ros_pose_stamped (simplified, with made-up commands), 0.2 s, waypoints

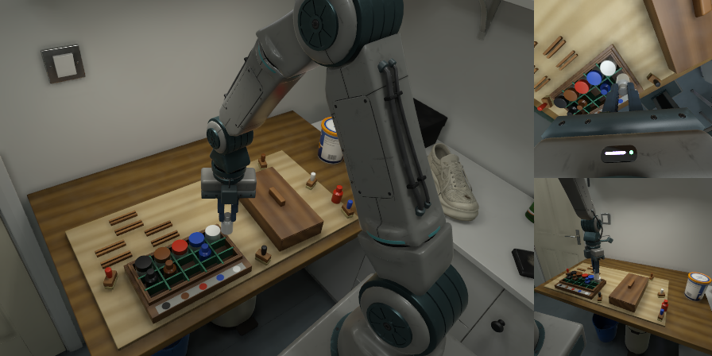R 475 -8 134, 0 0 -100, -59 -81 0, 15. Base. Camera -8 389 787, 52 -55 -65, -67 -74 9
pose: {position: {x: 0.4753, y: -0.0081, z: 0.1339}, orientation: {x: 0.950, y: -0.312, z: 0.001, w: 0.001}}
gripper: {position: 0.0149}
base: {forward: 0.0000, left: 0.0000, turn_left: 0.000}

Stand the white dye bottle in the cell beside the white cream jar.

pose: {position: {x: 0.4732, y: 0.0089, z: 0.1077}, orientation: {x: 0.950, y: -0.312, z: 0.000, w: -0.001}}
gripper: {position: 0.0110}
